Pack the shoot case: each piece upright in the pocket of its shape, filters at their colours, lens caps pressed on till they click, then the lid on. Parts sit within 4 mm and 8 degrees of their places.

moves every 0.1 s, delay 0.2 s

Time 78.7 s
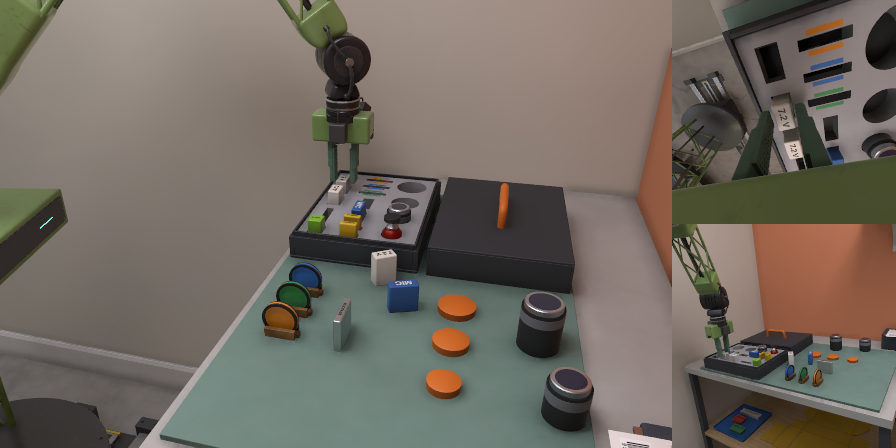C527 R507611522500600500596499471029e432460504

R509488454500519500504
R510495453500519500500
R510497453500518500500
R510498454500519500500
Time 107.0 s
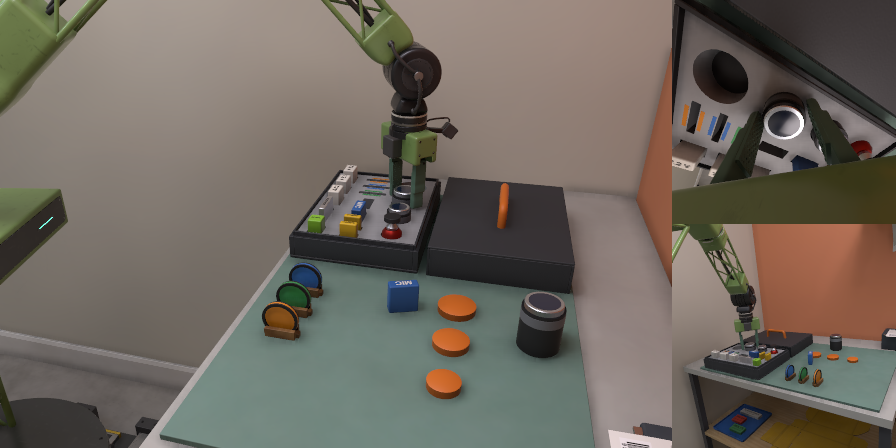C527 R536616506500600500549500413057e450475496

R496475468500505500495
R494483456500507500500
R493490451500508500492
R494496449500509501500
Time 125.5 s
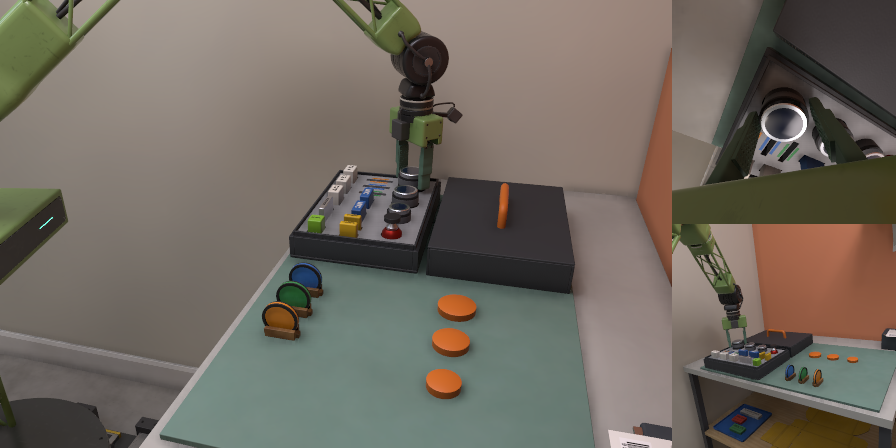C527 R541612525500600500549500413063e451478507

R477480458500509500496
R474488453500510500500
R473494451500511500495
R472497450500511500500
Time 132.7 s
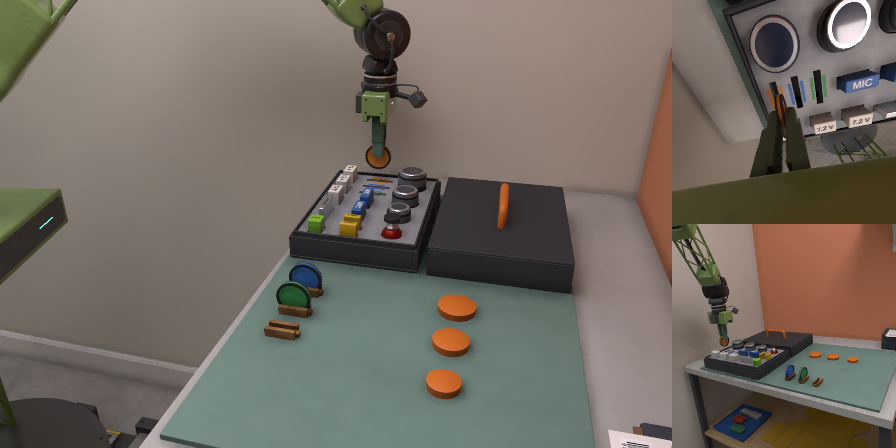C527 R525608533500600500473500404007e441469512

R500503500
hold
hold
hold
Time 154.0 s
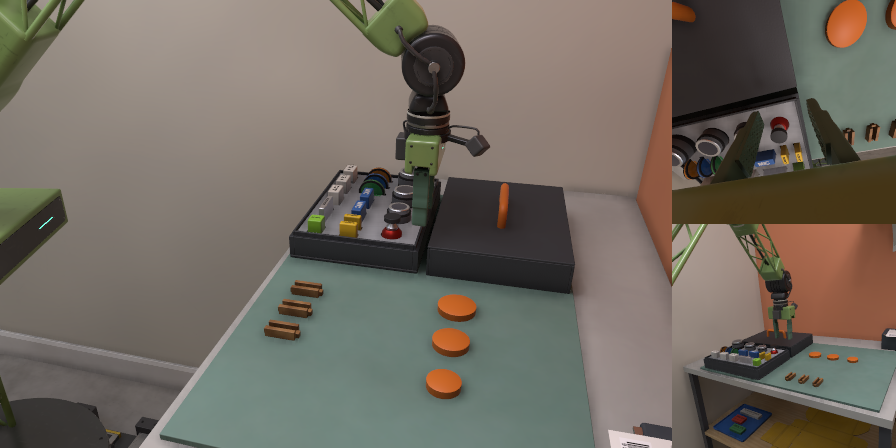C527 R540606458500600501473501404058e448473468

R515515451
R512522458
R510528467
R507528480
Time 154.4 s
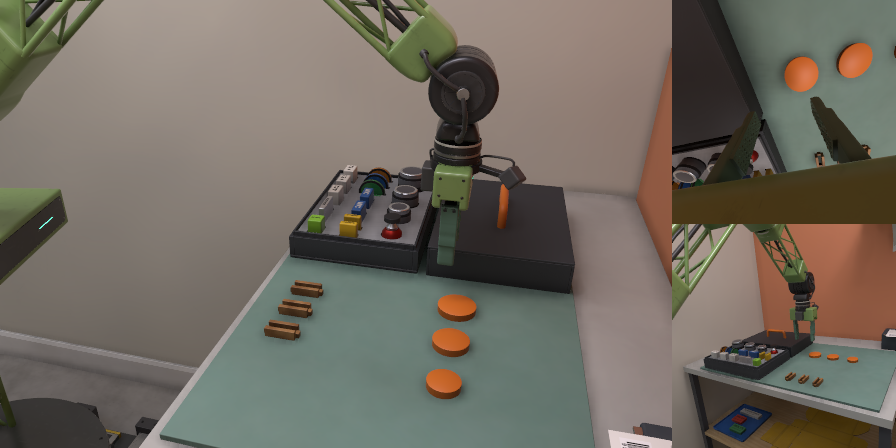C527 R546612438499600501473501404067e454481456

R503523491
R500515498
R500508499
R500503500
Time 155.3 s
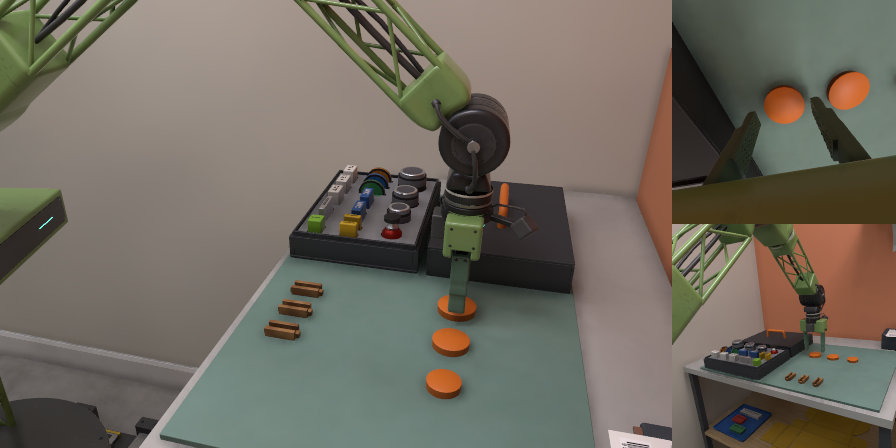C527 R548623432500600500473500404067e459488452

R500511500
R500512500
R500511500
R500509500
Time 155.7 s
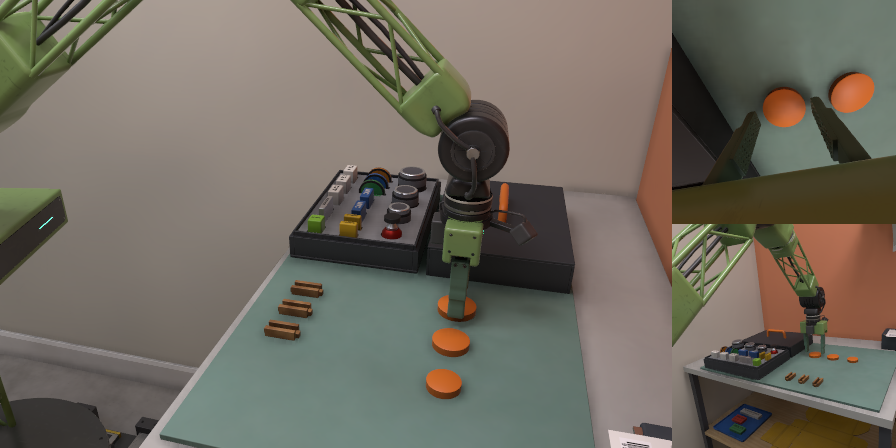C527 R548626432500600501473500404067e460490451

hold
hold
R500500500500500500460
R500500500500500500460
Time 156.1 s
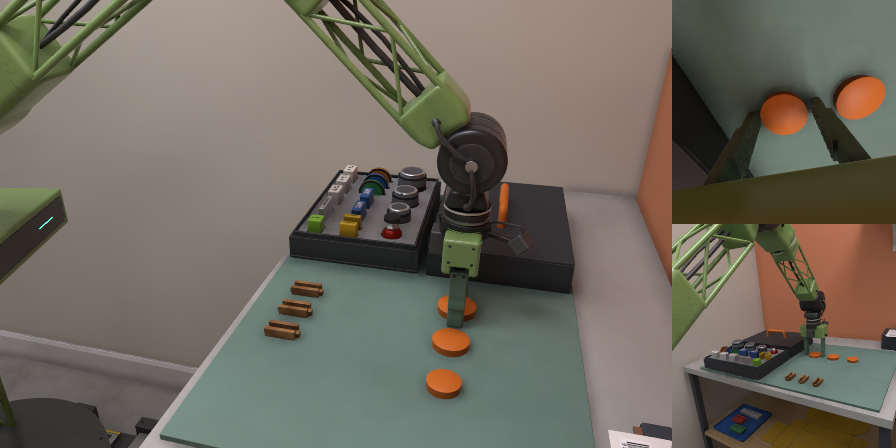C527 R548629432500600500473500404067e461492451

R500500500500500500460
R500500500500500500460
R500500500500500500490
R500500500500500500490
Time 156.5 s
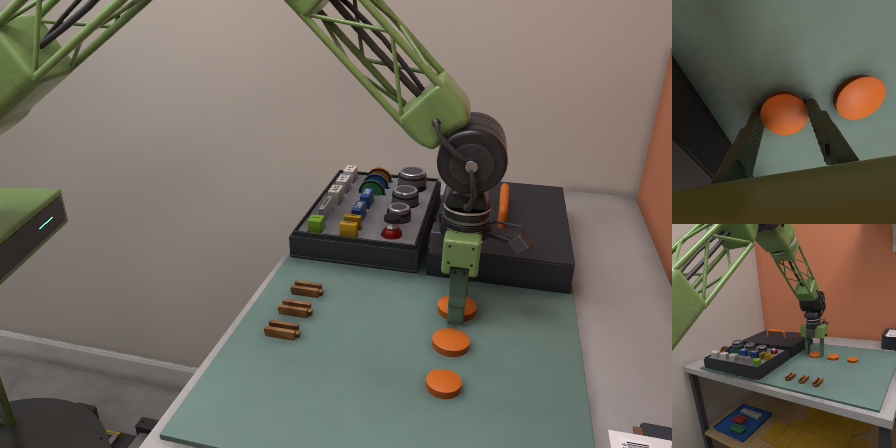C527 R548629432500600500473500404055e461492451

R500500500500500500490
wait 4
R500490501
R500479502
R499466506500499500500
R499460511500498500500
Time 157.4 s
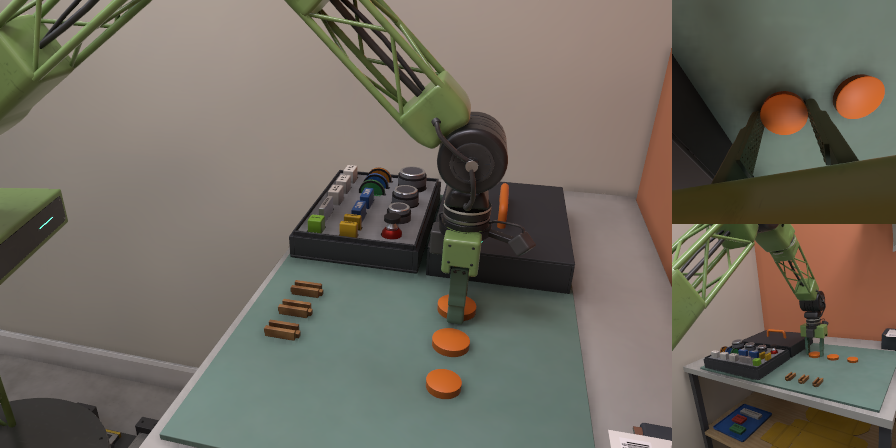C527 R548626432500600500473500404055e459489452

R499456521500496500500
R498459531500495500500
R498468540500494500500
R497477547500493500500
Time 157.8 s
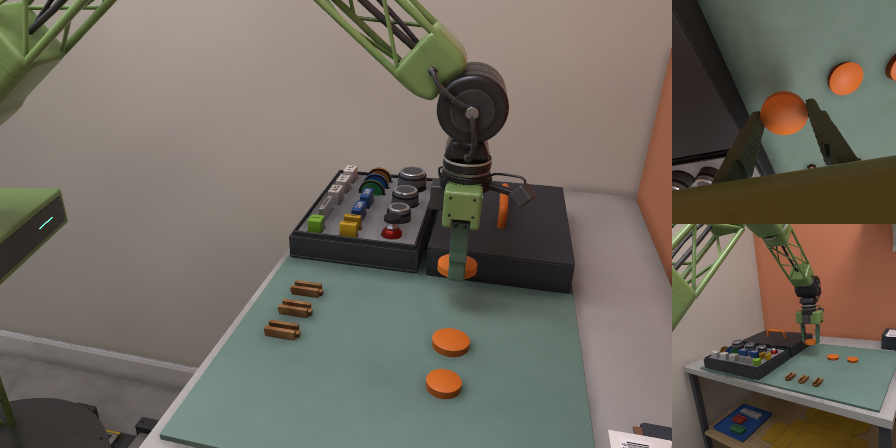C527 R547609439500600500478500403055e452479458

R497486551500492500500
R497492553500491501500
R497496554500491500500
R497500554500491500500
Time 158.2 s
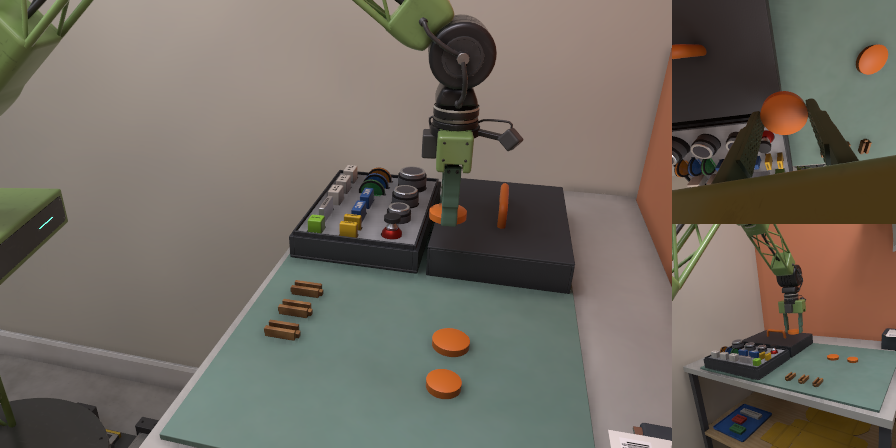C527 R546600460500600500489500401055e449473471

R496500554500492500500
R497500554501492500500
R497500554501491500500
R497501553500491500500
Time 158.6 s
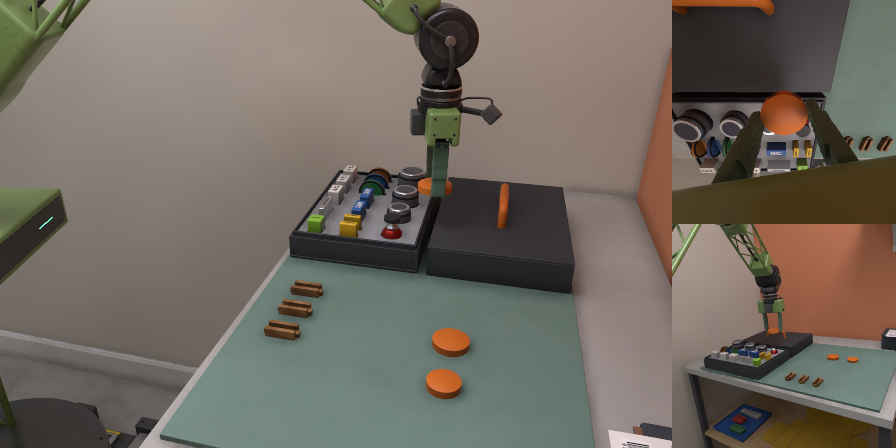C527 R544599483500600500501499400055e448472484

R497502554500491500500
R496503553500492500500
R497505549501492500500
R497507544501493500500
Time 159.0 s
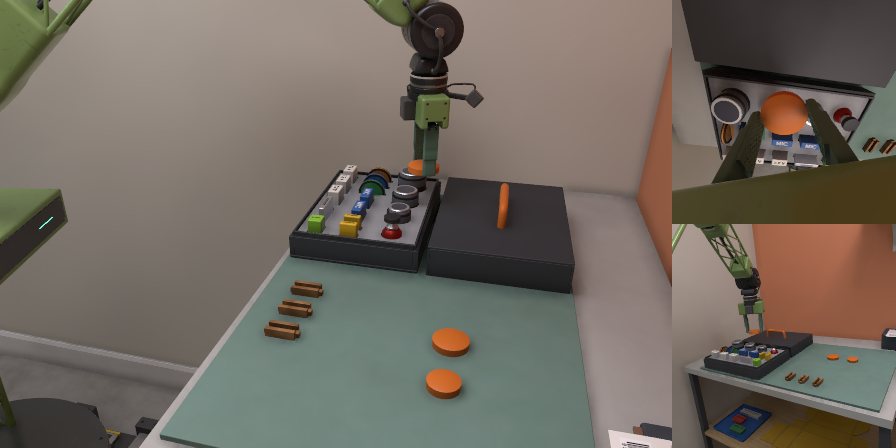C527 R543600507500600500515500401055e447472498

R498510532500495500500
R499511521500497500500
R500510509
R500507503
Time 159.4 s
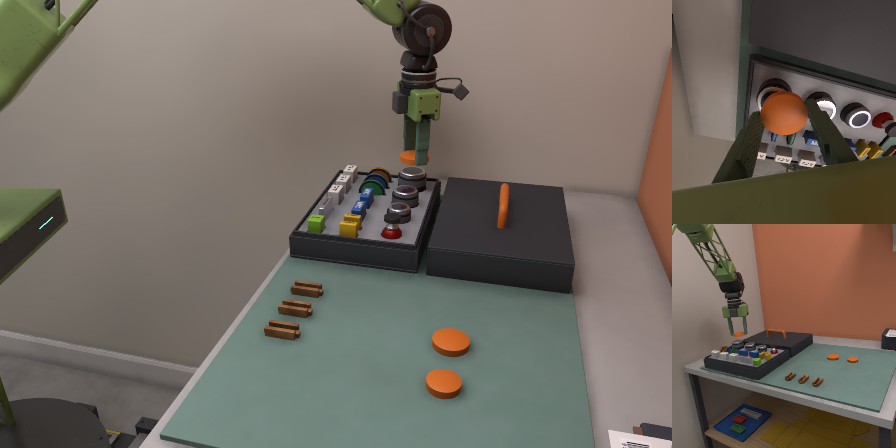C527 R541603523500600500524500403055e448475506

hold
R500501500
hold
hold
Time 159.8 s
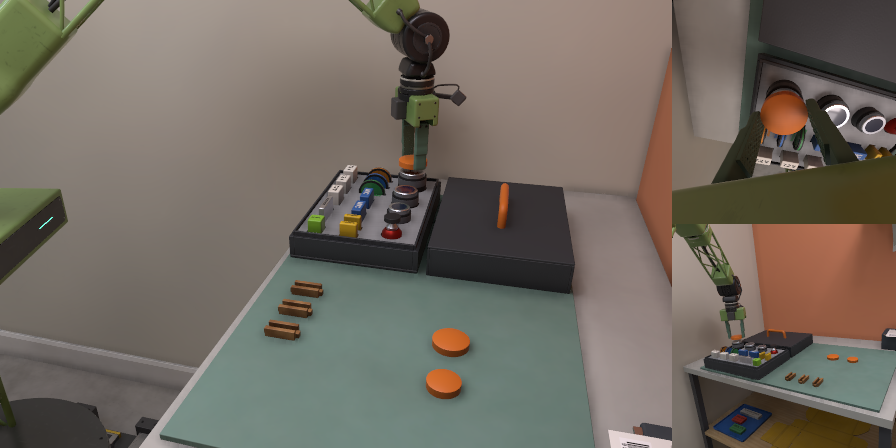C527 R541606525500600500524500403055e449475507

R500504500
R500508500
R500509500
R500507500
R500506500
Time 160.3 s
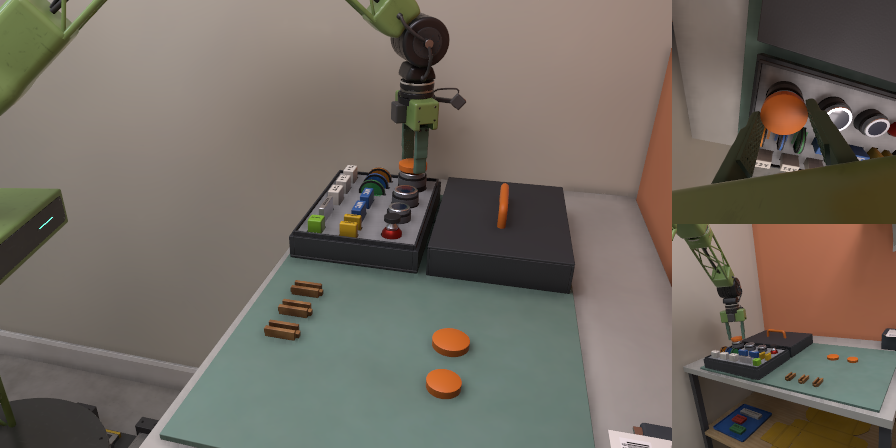C527 R541609525500600500524500403055e450477507

R500505500
R500504500
R500503500
hold
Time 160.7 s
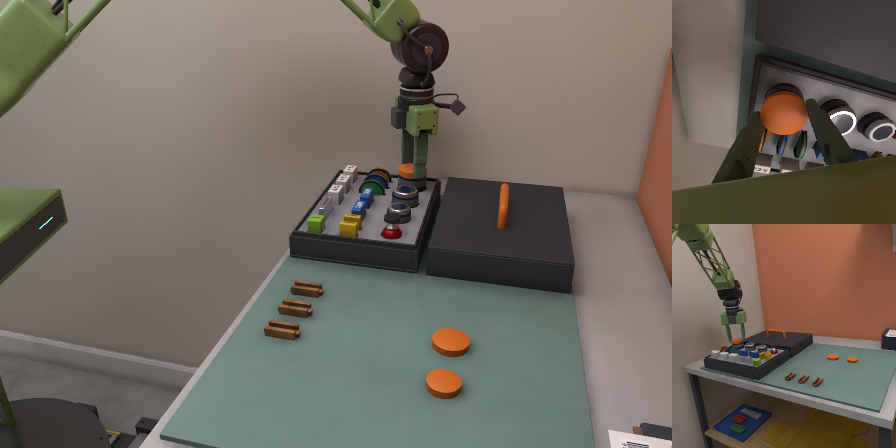C527 R541611525500600500524500403055e451477507

hold
R500504500
R500506500
R500508500
R500509500
hold
R500508500
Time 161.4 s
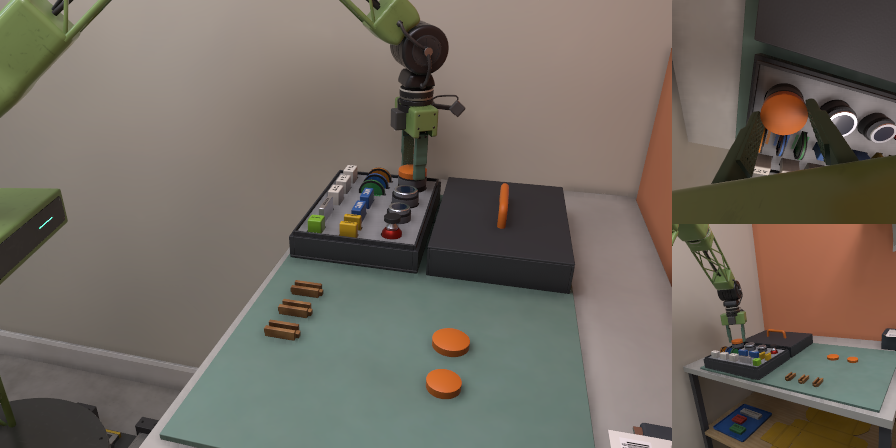C527 R541611525501600500524500403055e451478507

R500505500
R500501500
R500497500
R500494500
R500493500
R500495500
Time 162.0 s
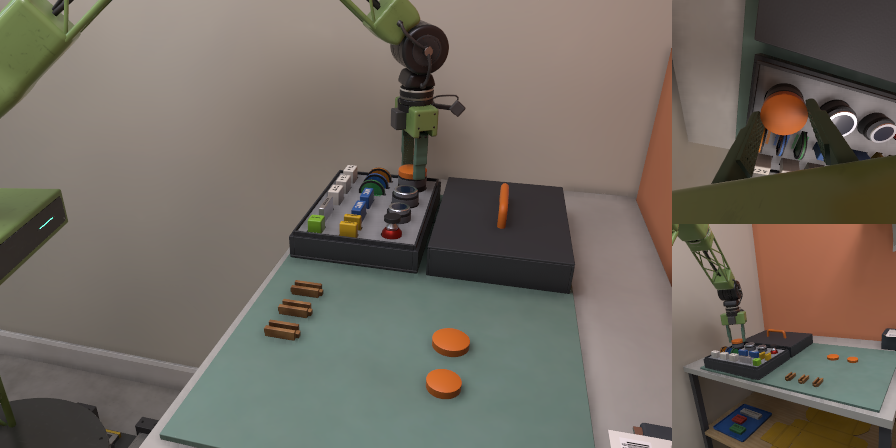C527 R541610525500600500524500403055e450477507

hold
R500498500
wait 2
R500502500
R500504500
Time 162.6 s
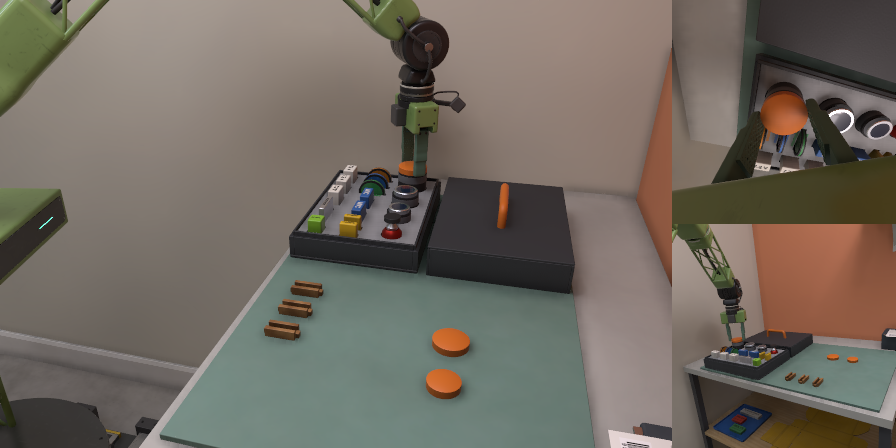C527 R541609525500600500524500403055e450477507

R500504500
R500502500500500500510
R500501500500500500508
hold
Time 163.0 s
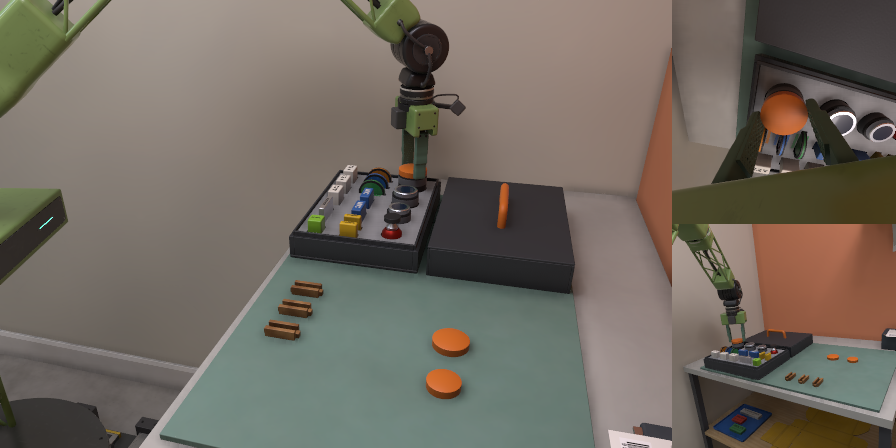C527 R541611525500600500524500403055e451478507

hold
R499499500
R499492499
R500484495
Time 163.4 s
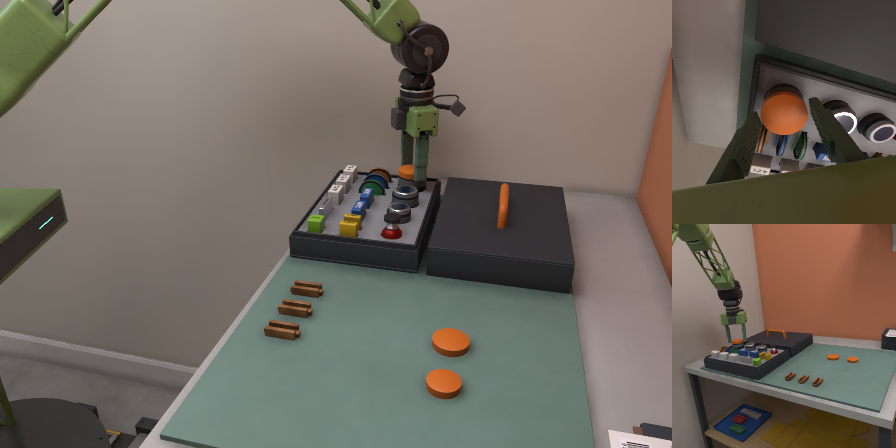C527 R541611525500600500524500403063e451477507

R500481479
R500484462
R500490450
R500497446
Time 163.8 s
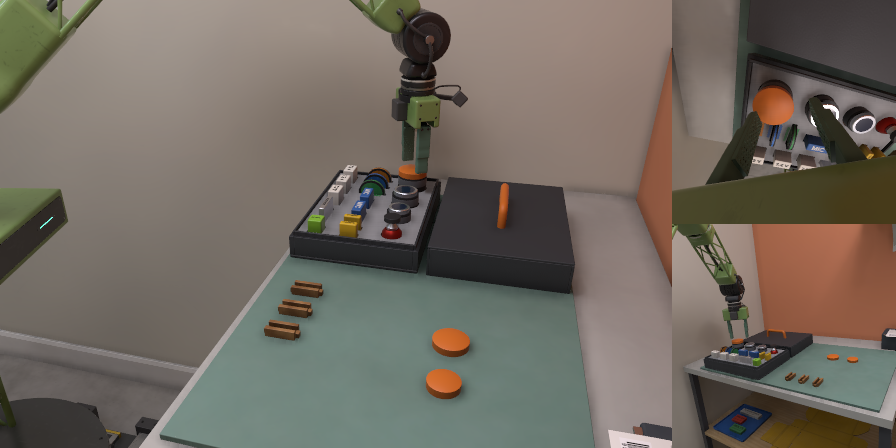C527 R541604516500600500524500403063e448473501

R500500444
R500499444
R500499445
R500500445
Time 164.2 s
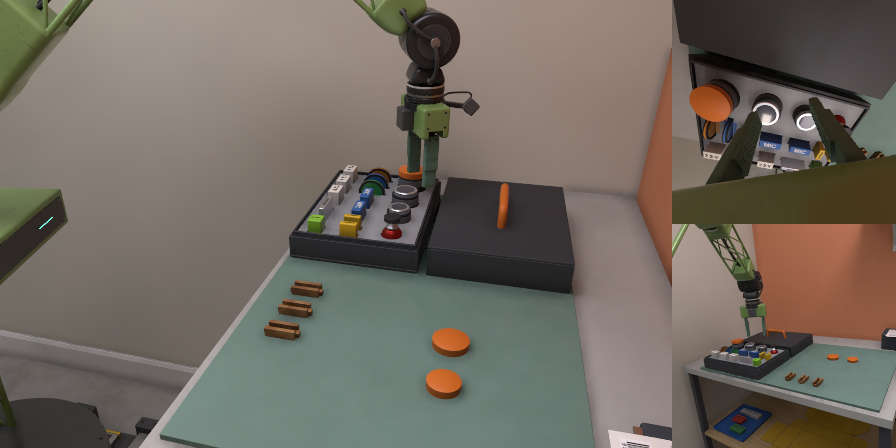C527 R541603492500600500524500403063e448472488

R500500445
R500500444
R500501444
R500500445
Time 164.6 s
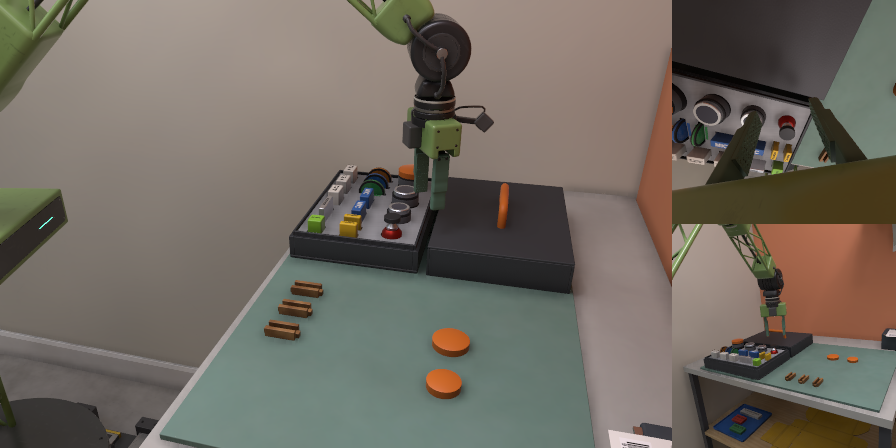C527 R542603468500600500524500403063e448472474

R500500445
R500501444
R500503444
R500506446500500500497
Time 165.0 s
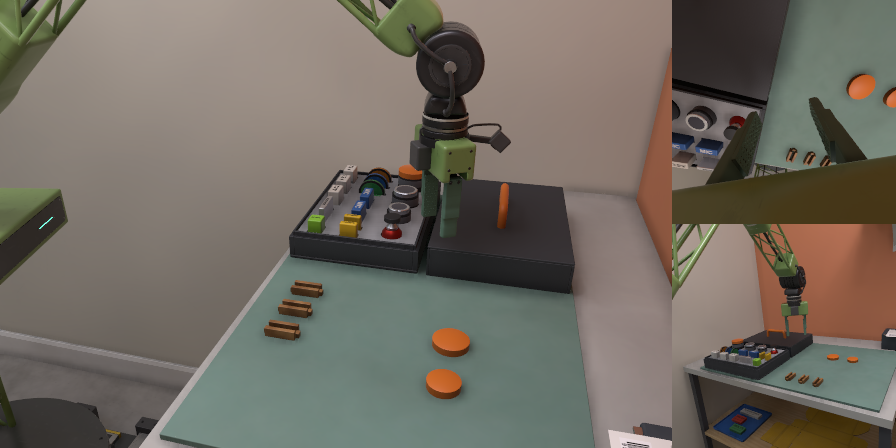C527 R542603444500600500524500403063e448474460

R500511447
R500518450
R500527458
R500533469
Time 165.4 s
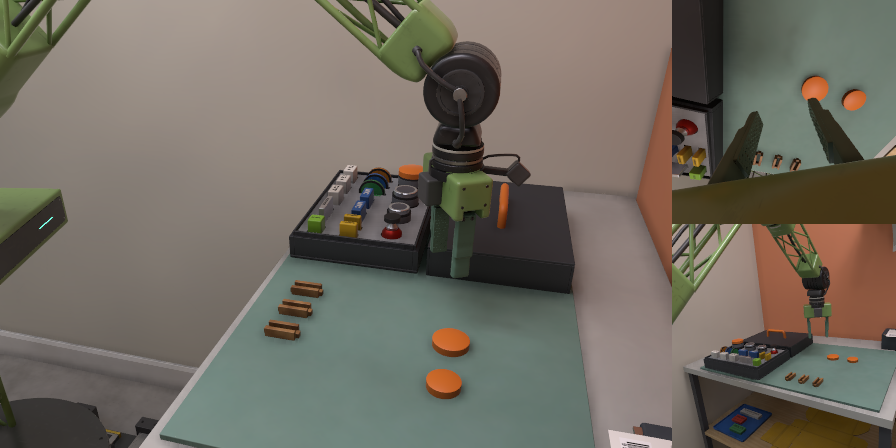C527 R542608421500600501524501403060e450479446

R500532482499500500500
R500525492
R500515498
R500509499
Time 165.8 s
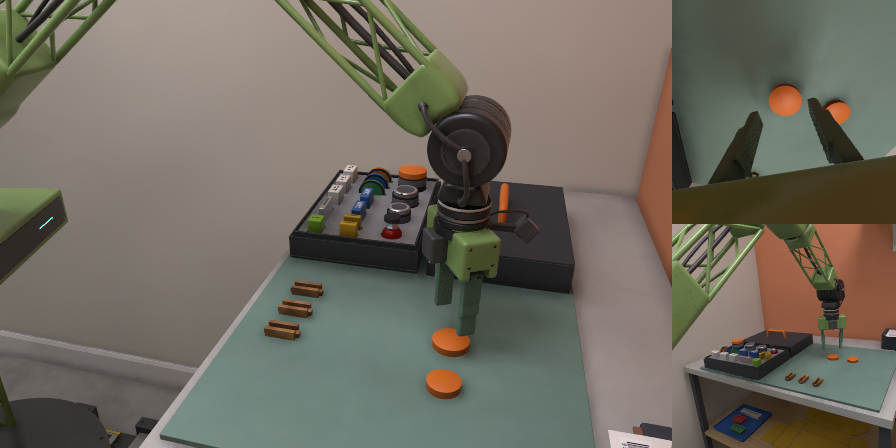C527 R542620412500600500525500403060e454487440

hold
R500501501
hold
hold
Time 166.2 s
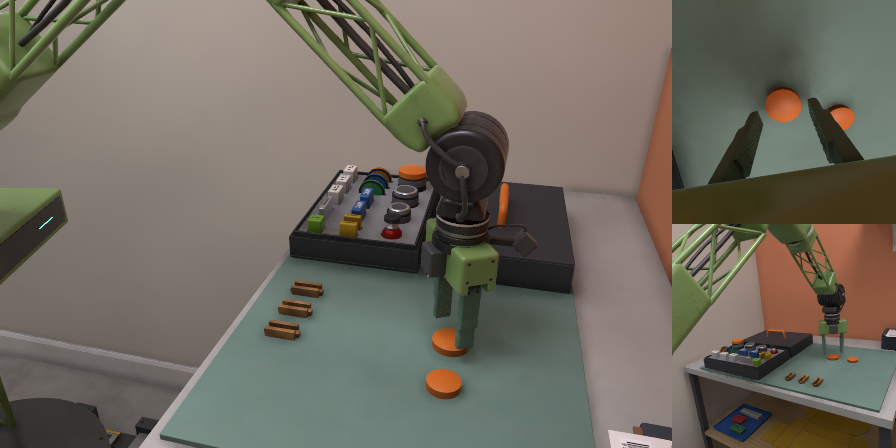C527 R542623412500600500525500403060e455488440

R500503500
R500507501
R500511501
R500512500
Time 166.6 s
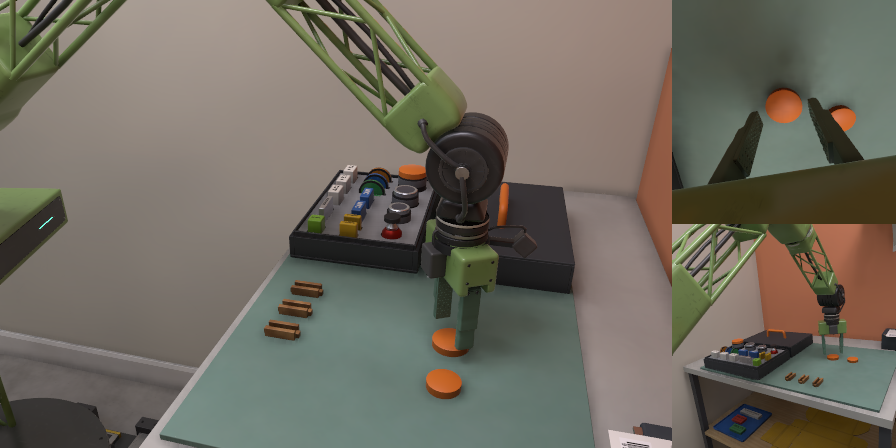C527 R542624412500600500525500403060e456489440

R500511500
R500509500
hold
hold
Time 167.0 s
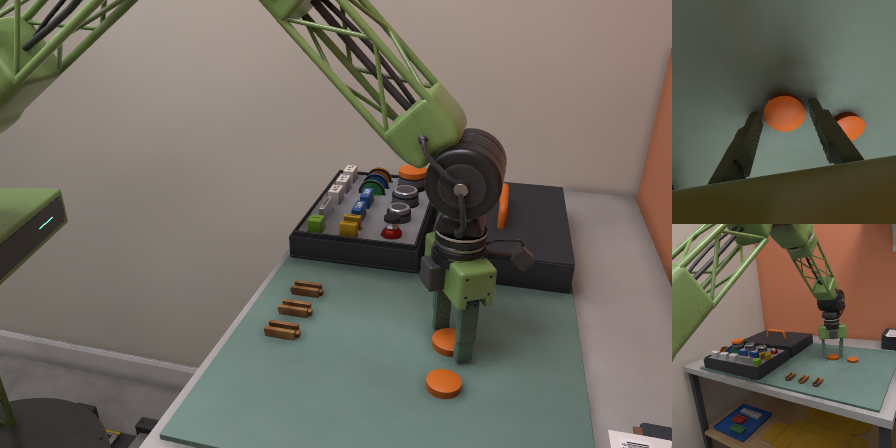C527 R542629412500600500525500403060e458491439

hold
R501501500500500500460
R500500500500500500460
R500500500500500500460
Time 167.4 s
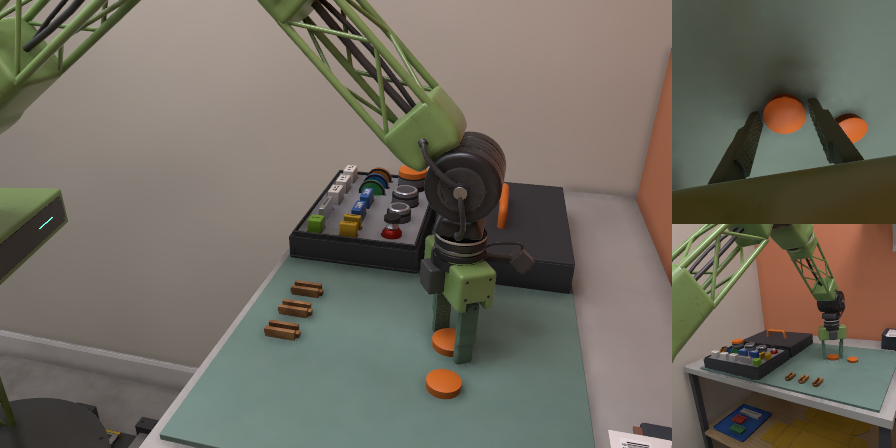C527 R542629412500600500524500403059e458492439

R500499500500500500460
R500500500500500500490
R500500500500500500490
R500500500500500500490
hold
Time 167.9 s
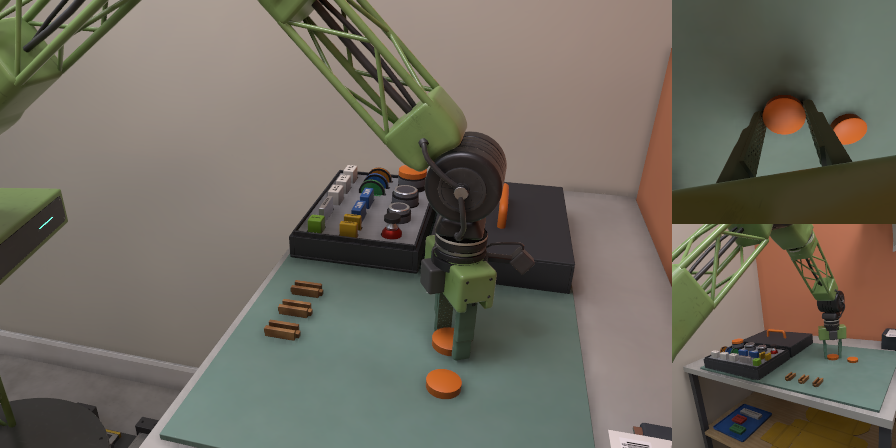C527 R542629412500600500524500403049e458492439

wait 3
R500491500
R500480502
R499467507
R499460513
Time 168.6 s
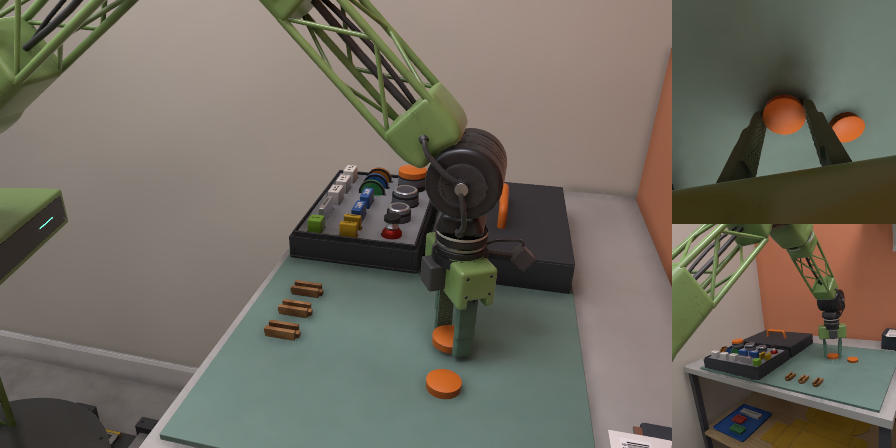C527 R542625412500600500524500403049e456489440

R499457523
R498462533
R497471543
R497479548
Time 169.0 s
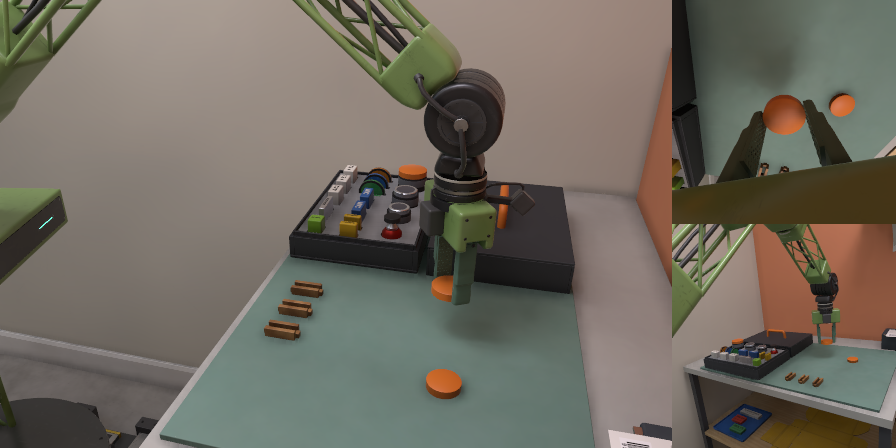C527 R541608422500600500524500403049e450479447

R497488552
R497495553
R497498554
R497500554
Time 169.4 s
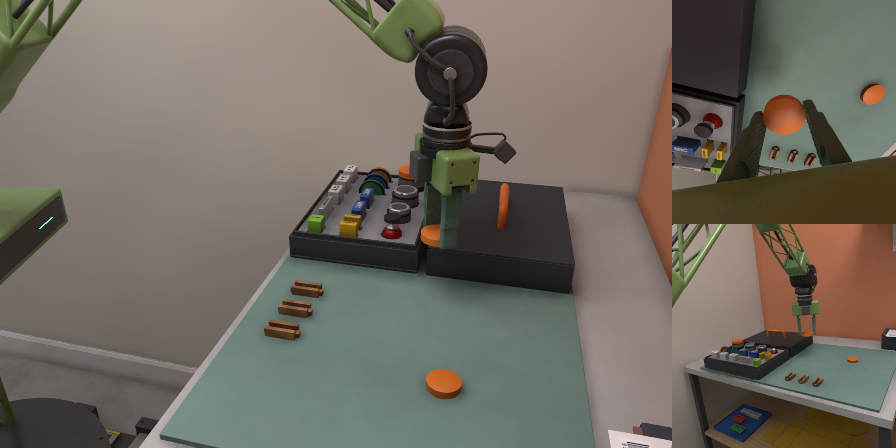C527 R540602444500600500524500403049e446472460

R497499554
R497499554
R497500553
R497501553
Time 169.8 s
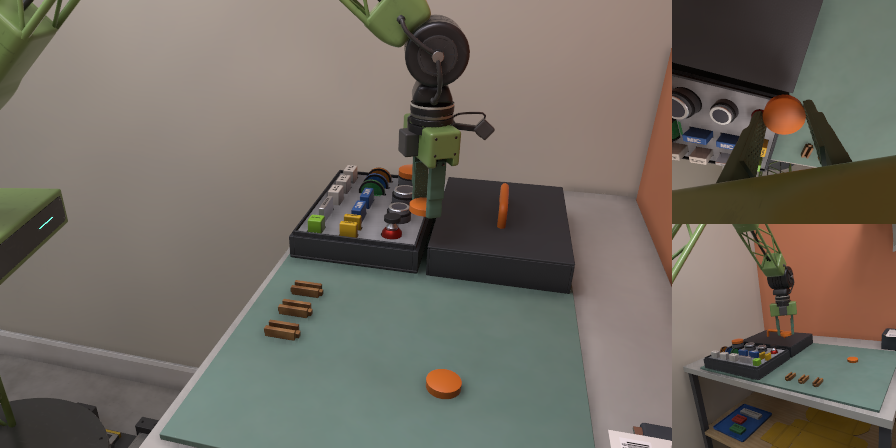C527 R538601467500600500524500403049e445470474

R497502554
R497503554
R497506550
R497508543
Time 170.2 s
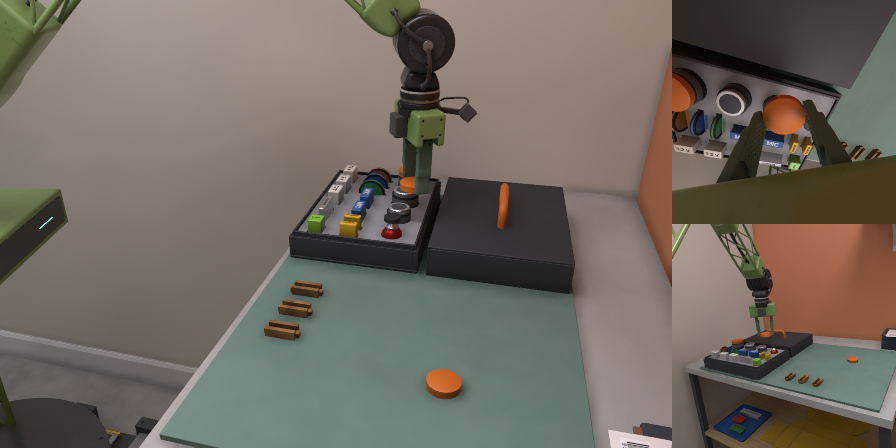C527 R537602491500600500524500403049e445469487

R498510532
R499511520
R500509510
R500506503
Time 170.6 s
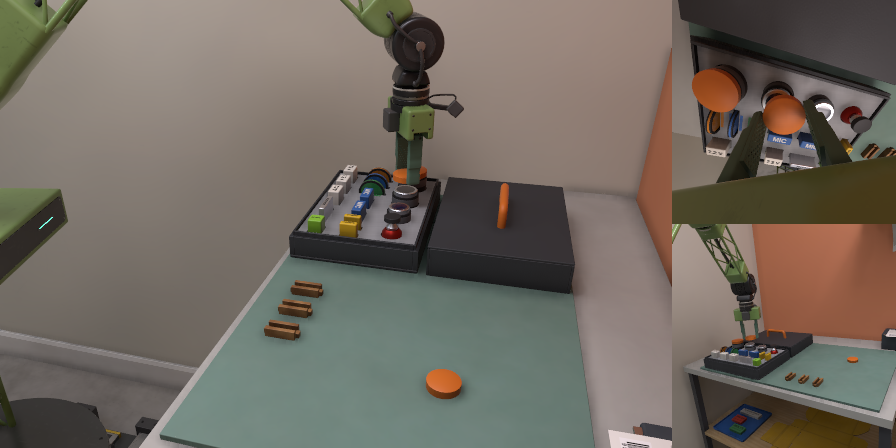C527 R536607505500600500525500403049e446471495

hold
R500501499
hold
hold
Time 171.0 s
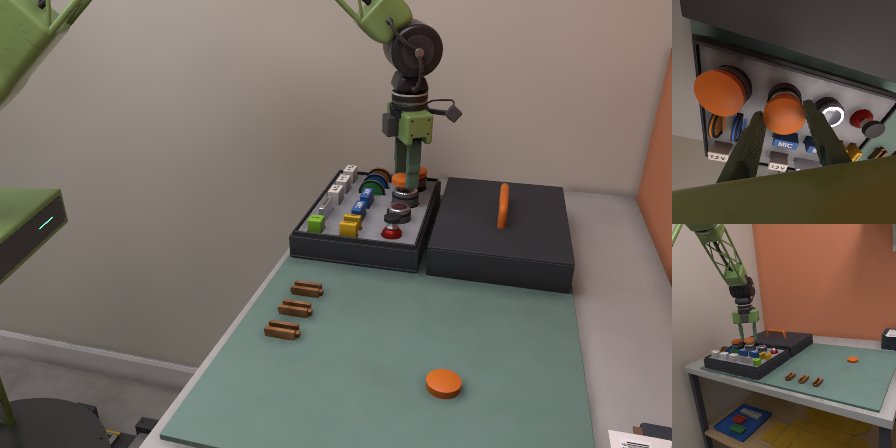C527 R536608506500600500524500403049e447472496

R500504500
R500509500
R500510500
R500507500
R500505500
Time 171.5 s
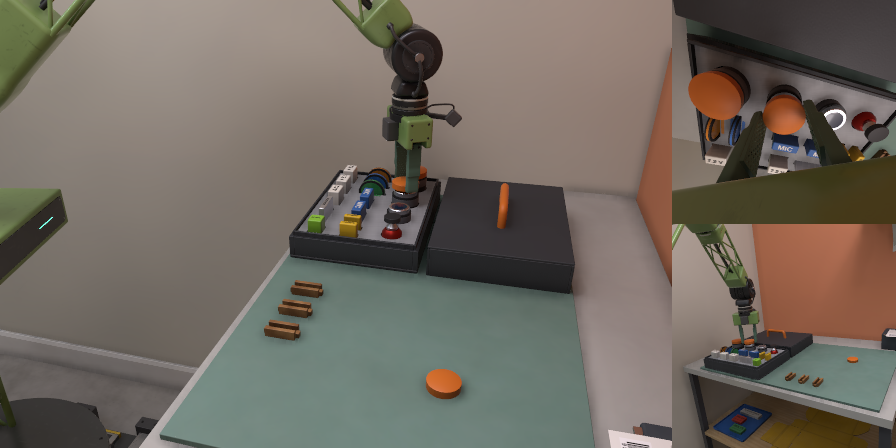C527 R536611506500600500524500403049e448473496

R500505500
R500504500
R500503499
R500502499
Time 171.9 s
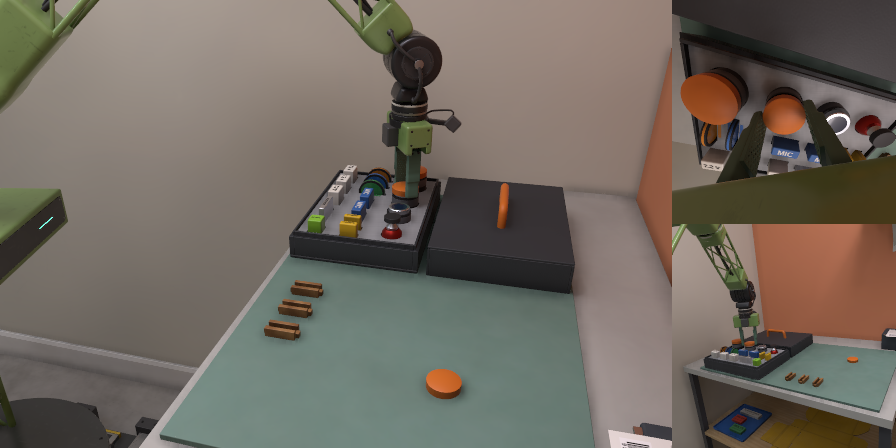C527 R536613506500600500524500403049e449474496

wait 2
R500504500
R500506500
R500508500
R500509500
hold
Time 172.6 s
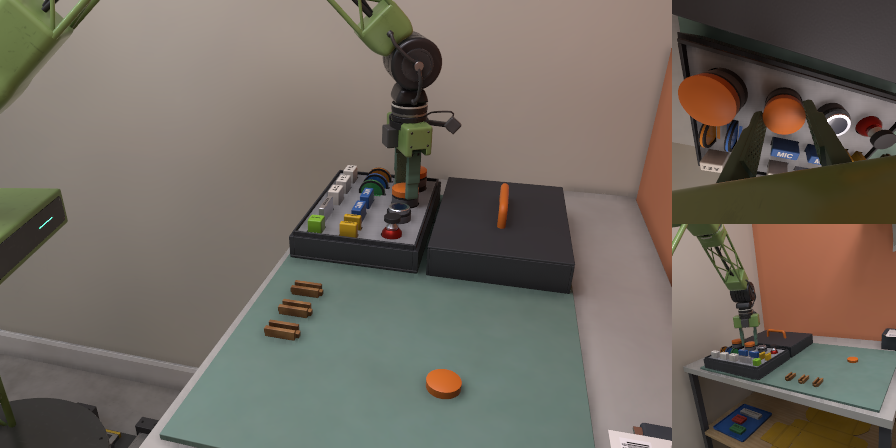C527 R536613506500600500524500403049e449474496

hold
R500505500
R500501500
R500497500
R500494500
R500493500
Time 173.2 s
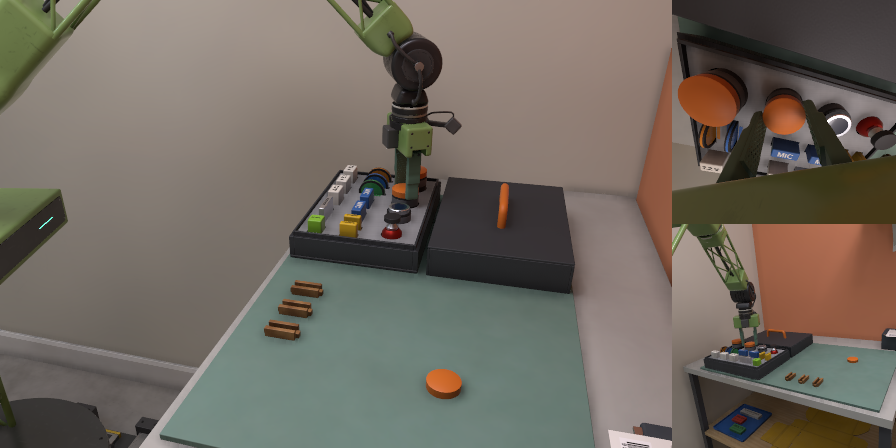C527 R536613506500600500524500403049e449474496

hold
R500498500
hold
hold
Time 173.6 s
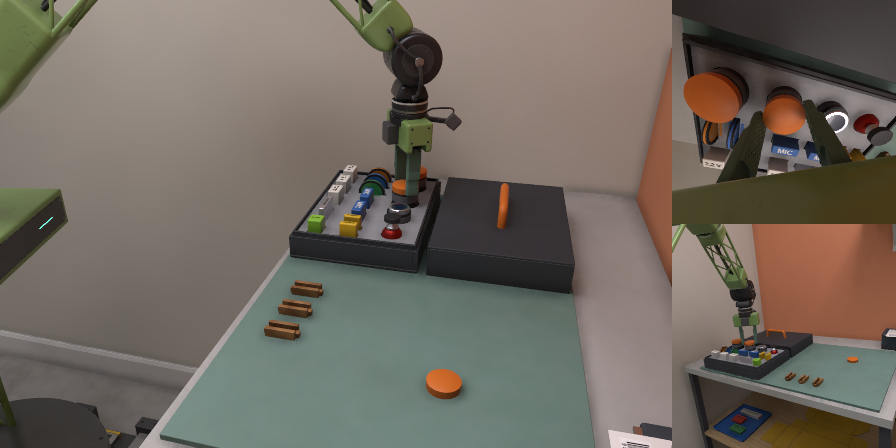C527 R536612506500600500524500403049e448473496

hold
R500503500
R500505500
R500505500
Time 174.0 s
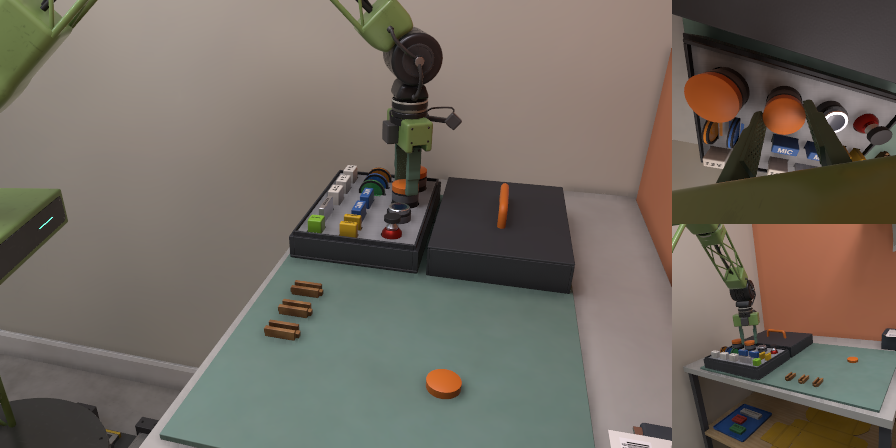C527 R536612506500600500524500403049e448473496

R499502500500500500510
R500501500500500500508
hold
hold
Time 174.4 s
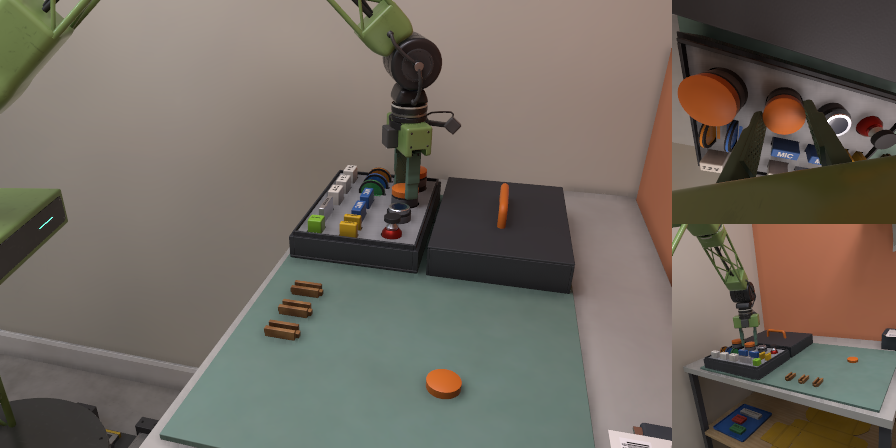C527 R536613506500600500525500403049e449474496

hold
hold
R500499499
R499492498
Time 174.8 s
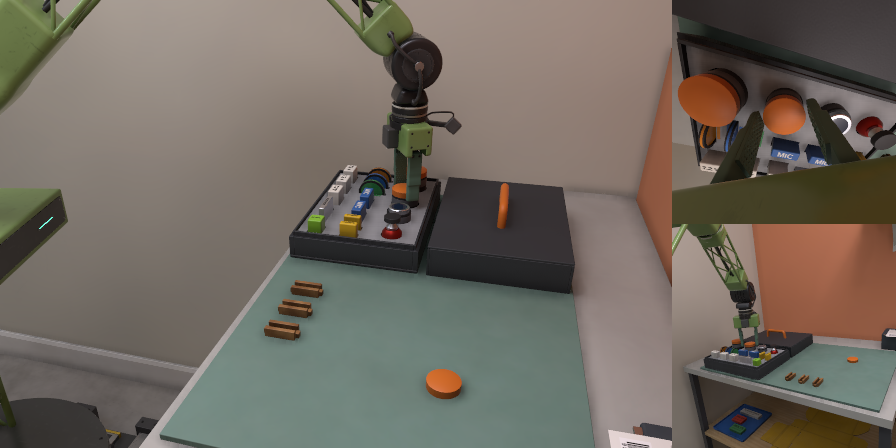C527 R536613506500600500524500403057e449474496

R499484494
R500482479
R501486461
R500491450
